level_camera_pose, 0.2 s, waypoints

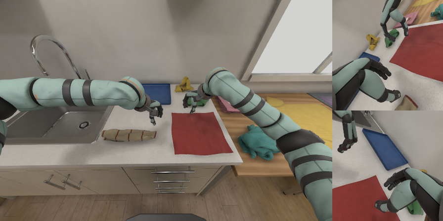R 107 354 392, -9 99 -10, -42 6 91, 37, tips 13 15 105, 18 64 105, 3 65 105. L -40 353 326, 9 99 -9, -41 -5 -91, 38, tips 13 -15 105, 17 -65 106, 3 -65 105. Base. Head 0 35. Camera 1365, 0 68 73, 100 0 0
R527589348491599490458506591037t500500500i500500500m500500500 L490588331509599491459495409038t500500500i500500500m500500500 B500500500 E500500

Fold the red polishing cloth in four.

R529589351492599491447504585037t500499500m500499500 L497589328508599490449496414037i500501500m500501500
